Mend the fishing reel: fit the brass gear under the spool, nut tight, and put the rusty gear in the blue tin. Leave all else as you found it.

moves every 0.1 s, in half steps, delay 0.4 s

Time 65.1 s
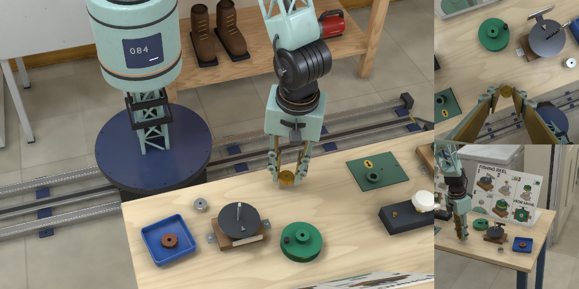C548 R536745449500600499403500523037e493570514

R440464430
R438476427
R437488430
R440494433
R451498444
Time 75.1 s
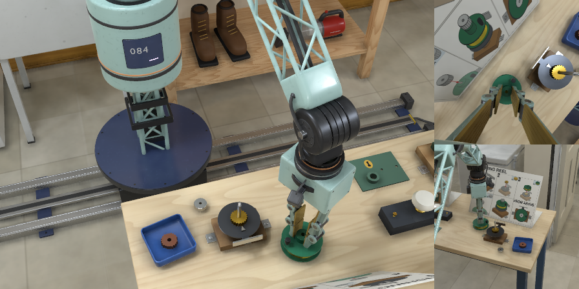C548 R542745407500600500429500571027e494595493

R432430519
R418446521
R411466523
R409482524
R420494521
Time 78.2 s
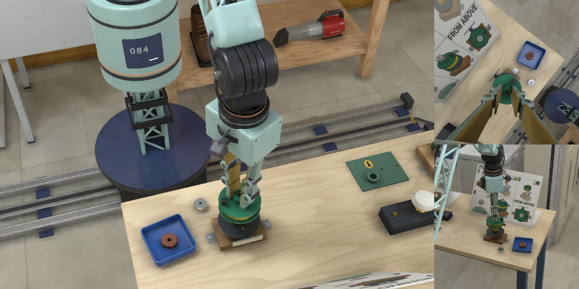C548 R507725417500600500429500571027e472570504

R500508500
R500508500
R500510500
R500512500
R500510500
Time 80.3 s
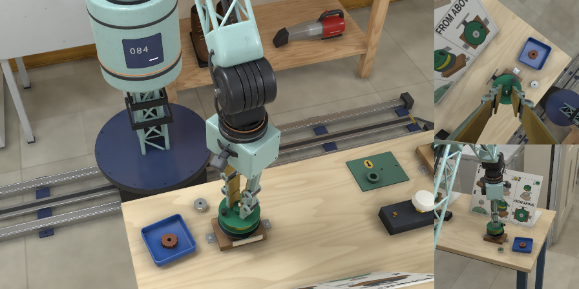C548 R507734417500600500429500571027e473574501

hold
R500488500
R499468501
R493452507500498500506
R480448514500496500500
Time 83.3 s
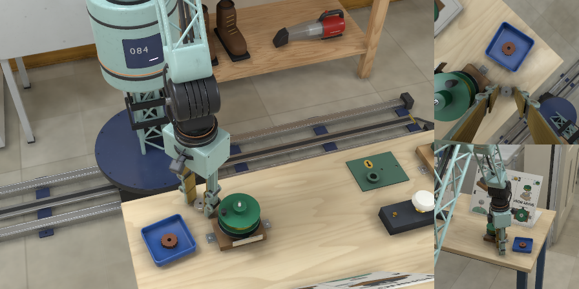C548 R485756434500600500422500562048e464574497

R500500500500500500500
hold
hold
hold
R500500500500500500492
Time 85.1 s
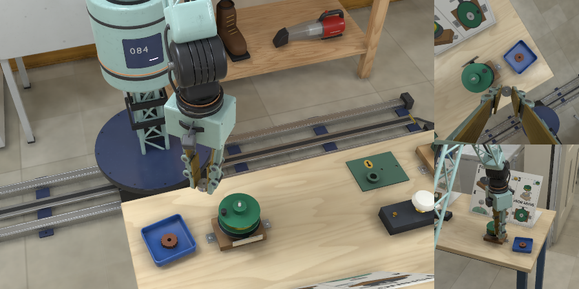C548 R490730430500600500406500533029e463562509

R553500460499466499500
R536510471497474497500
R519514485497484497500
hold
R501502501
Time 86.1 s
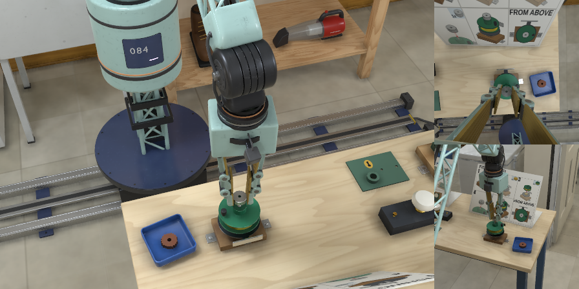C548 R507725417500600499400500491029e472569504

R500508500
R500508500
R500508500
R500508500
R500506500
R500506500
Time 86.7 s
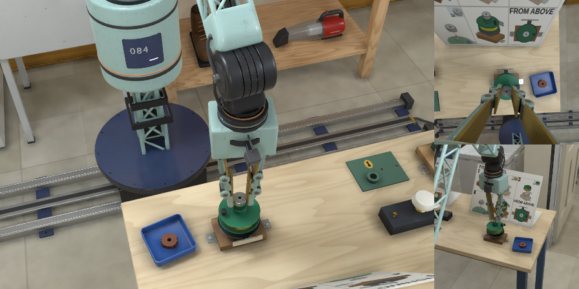C548 R507727417500600500400500491029e472570503

hold
hold
R500502500500524500500
R500502500500550500500
R500502500500568500500
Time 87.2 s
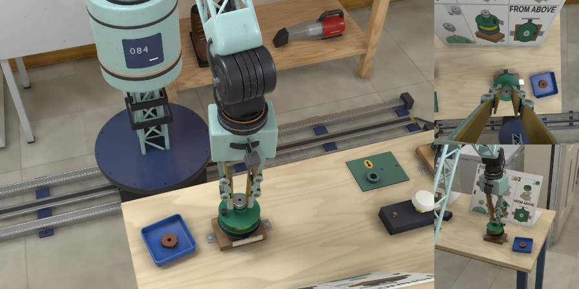C548 R507728416500600500400500491029e472571503

R500502500500576500500
R500502500500580500500
R500502500500580500500
R500502500500578500500
R500502500500578500500
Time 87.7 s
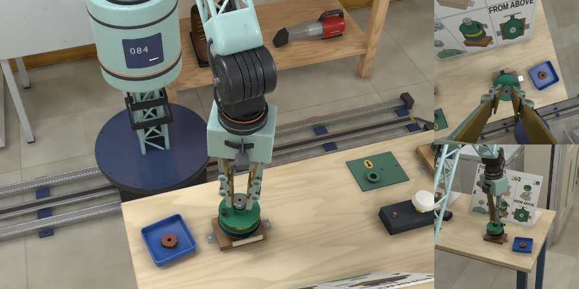C548 R507728417500600500405500531029e472571503

R500502500500580500500
R500502500500580500500
R500502500500578500500
R500502500500580500500
R500502500500580500500
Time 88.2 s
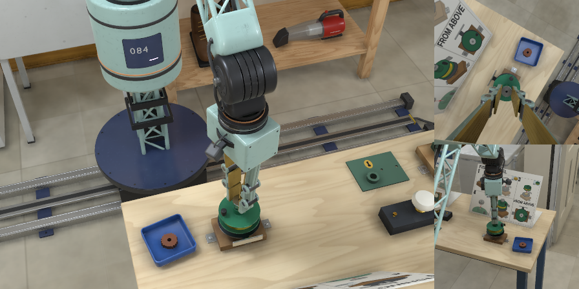C548 R507728417500600500452500588029e472571503

R500502500500580500500
R500502500500580500500
R500502500500578500500
R500502500500578500500
R500502500500580500500
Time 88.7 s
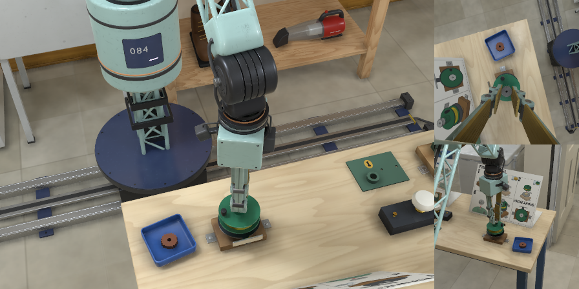C548 R507728416500600500527500596029e473571503

R500502500500580500500
R500502500500580500500
R500502500500580500500
R500502500500578500500
R500502500500578500500
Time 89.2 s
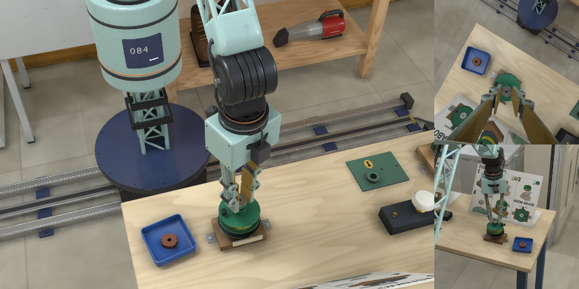C548 R507728416500600500586500551029e473571503

R500502500500580500500
R500502500500580500500
R500502500500580500500
R500502500500578500500
R500502500500580500500
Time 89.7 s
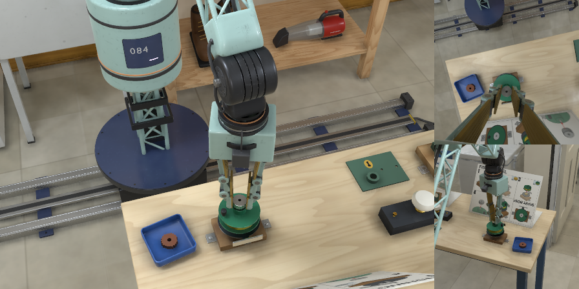C548 R507728416500600500598500478029e472571503

R500502500500580500500
R500502500500578500500
R500502500500578500500
R500502500500580500500
R500502500500580500500
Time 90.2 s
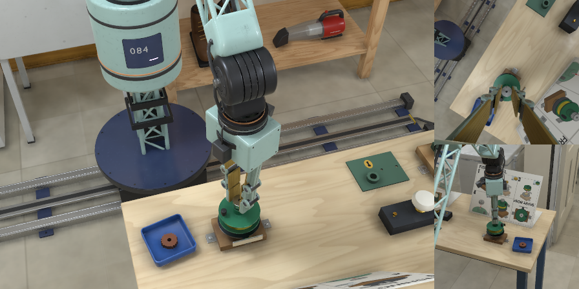C548 R507728416500600500554500416029e472571503

R500502500500580500500
R500502500500580500500
R500502500500570500500
R500502500500554500500
R500502500500534500500
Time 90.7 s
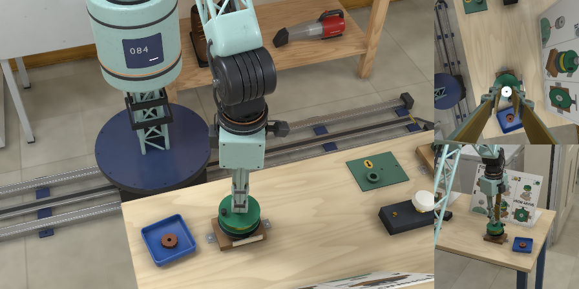C548 R507728416500600500481500402029e472571503

R500502500500514500500
hold
hold
R500502500500500500510
hold
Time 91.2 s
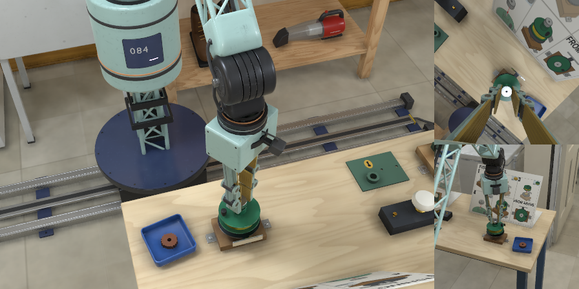C548 R507728416500600500436500424029e472571503

hold
hold
hold
hold
R500500500500488500500
R500500500500464500500
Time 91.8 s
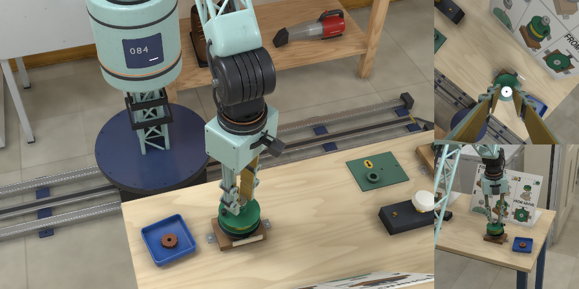C548 R507729417500600500435500424039e472571503

R500500500500444500500
R500500500500430500500
R500500500500422500500
R500500500500420500500
R500500500500420500500
R500500500500422500500
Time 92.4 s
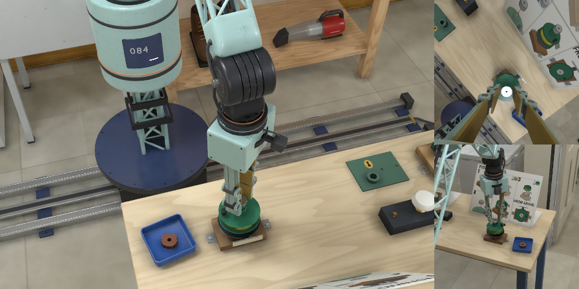C548 R507729416500600500462500408039e472571503

R500500500500422500500
R500500500500420500500
R500500500500420500500
R500500500500422500500
R500500500500422500500
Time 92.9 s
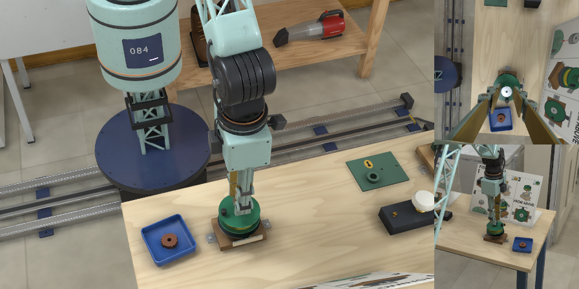C548 R507729416500600500536500407039e472571502

R500500500500420500500
R500500500500422500500
R500500500500422500500
R500500500500420500500
R500500500500420500500
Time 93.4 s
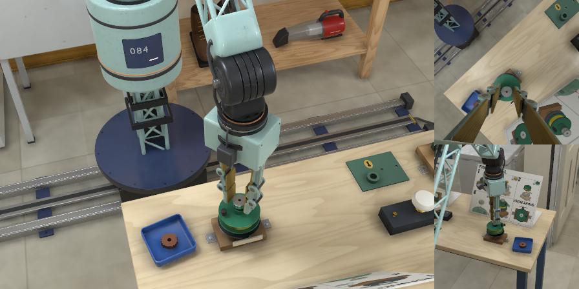C548 R507729416500600500591500458039e472571502

R500500500500422500500
R500500500500422500500
R500500500500420500500
R500500500500420500500
R500500500500422500500
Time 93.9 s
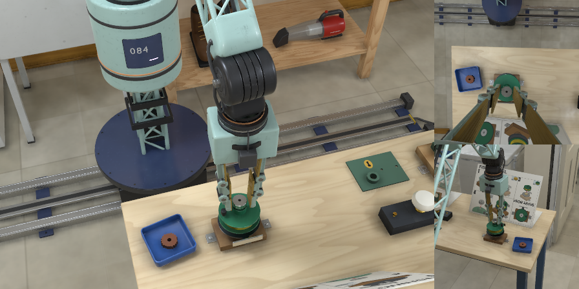C548 R507729417500600500595500532039e472571503

R500500500500422500500
R500500500500422500500
R500500500500420500500
R500500500500420500500
R500500500500422500500
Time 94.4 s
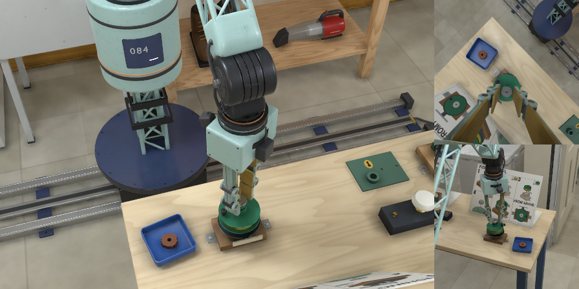C548 R507729417500600500546500589039e472571503

R500498500500422500500
R500498500500420500500
R500500500500420500500
R500502500500422500500
R500500500500422500500
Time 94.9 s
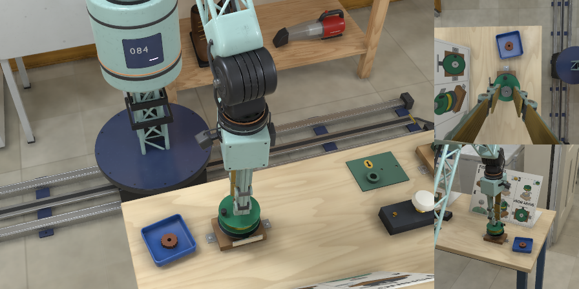C548 R507729417500600500472500596039e472571503

R500498500500420500500
R500500500500420500500
R500500500500422500500
R500500500500436500500
R500500500500454500500
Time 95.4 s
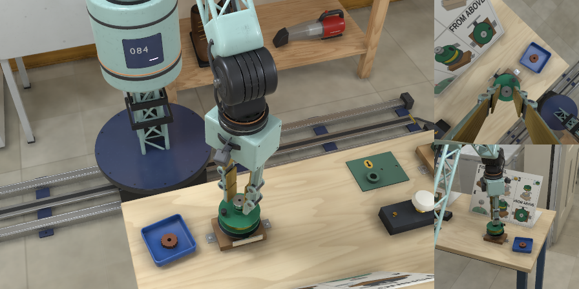C548 R507728417500600500413500550039e473571503

R500500500500476500500
R500500500500492500500
hold
R500500500500500500483
hold
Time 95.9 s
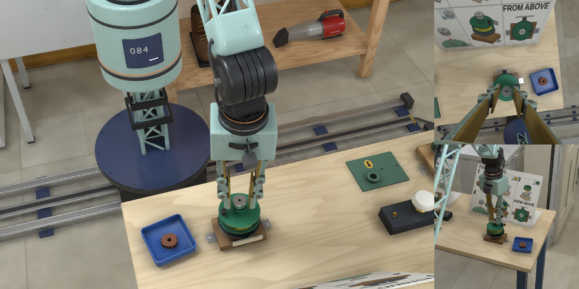C548 R507728416500600500400500493039e473571503

hold
hold
hold
hold
R500500500500502500492
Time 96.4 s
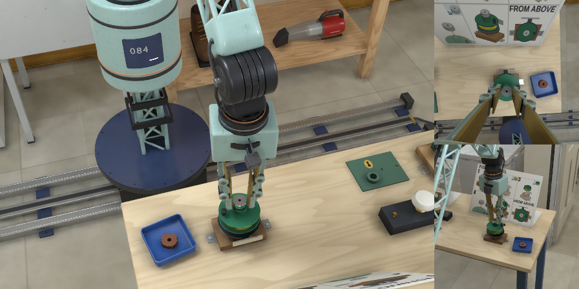C548 R507728417500600500400500491029e473571503

R500500500500522500500
R500500500500546500500
R500500500500562500500
R500500500500572500500
R500500500500578500500
R500500500500580500500
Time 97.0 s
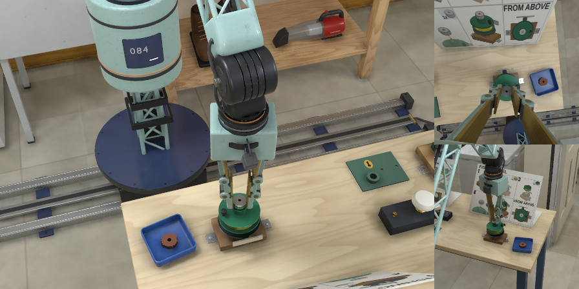C548 R507728417500600500400500509029e473571503

R500500500500580500500
R500500500500580500500
R500500500500580500500
R500500500500580500500
R500500500500580500500
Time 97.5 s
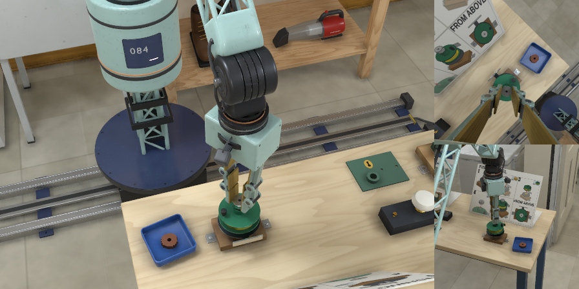C548 R507728417500600500432500573029e473571503

R500500500500580500500
R500500500500578500500
R500500500500578500500
R500500500500578500500
R500500500500580500500
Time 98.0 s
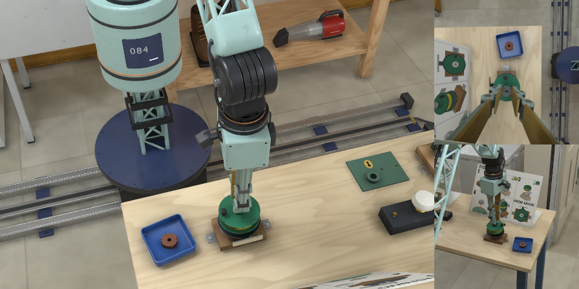C548 R507728416500600500502500600029e472571503

R500500500500580500500
R500500500500580500500
R500500500500580500500
R500500500500578500500
R500500500500578500500
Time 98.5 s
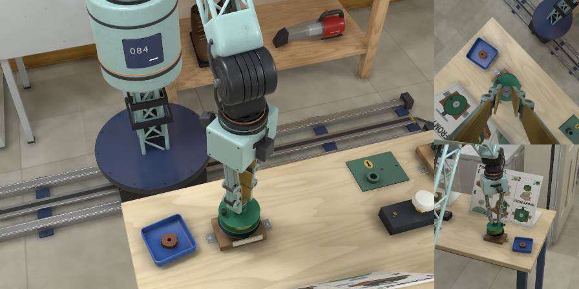C548 R507728416500600500570500571029e472571503

R500500500500580500500
R500500500500580500500
R500500500500580500500
R500500500500578500500
R500500500500578500500
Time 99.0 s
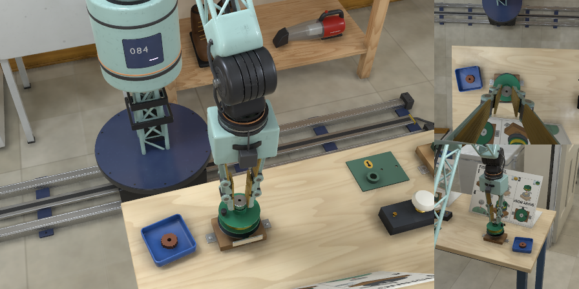C548 R507728416500600500600500503029e472571503

R500500500500580500500
R500500500500580500500
R500500500500578500500
R500500500500578500500
R500500500500580500500
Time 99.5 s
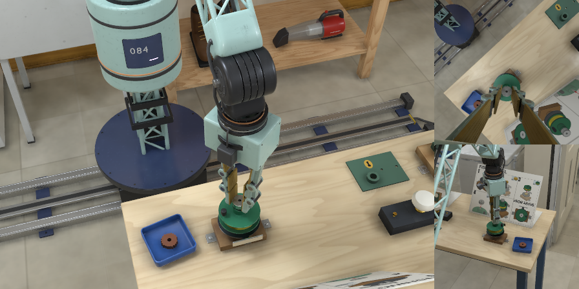C548 R507729416500600500574500433029e472571503

R500500500500580500500
R500500500500578500500
R500500500500578500500
R500500500500580500500
R500500500500574500500
